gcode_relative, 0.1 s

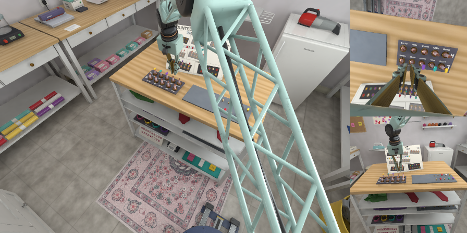R 787 701 113, 16 -2 -99, 0 100 -2, 11. Camera 44 248 778, 52 31 -80, 51 -86 0

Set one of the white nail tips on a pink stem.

G91 G1 X0.5 Y2.2 Z-5.7 A0.0 B0.0 C0.0 S0.0
